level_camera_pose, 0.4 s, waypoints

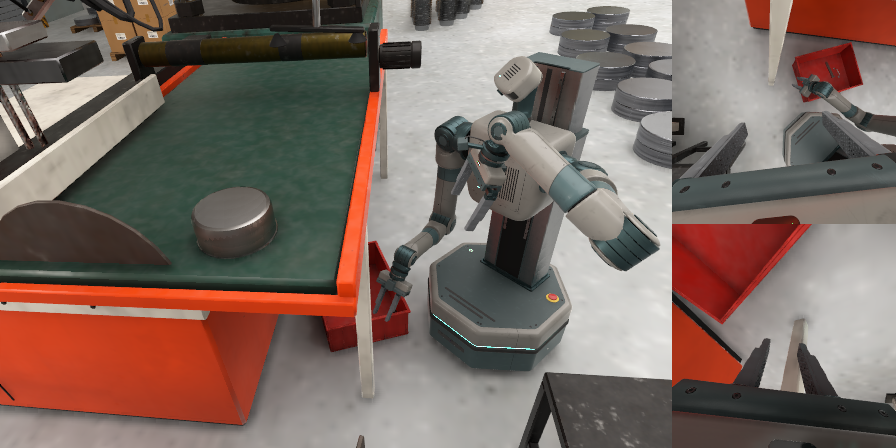R 76 1321 1157, -39 86 -33, 77 11 -63, 47. L 291 695 968, -27 95 15, -5 -17 98, 128. Camera 1612, -5 60 80, 100 8 0
R519830539461586467577511437047 L573674492473595515495483598128

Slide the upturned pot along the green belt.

R519827539461586467576511436047 L573671492
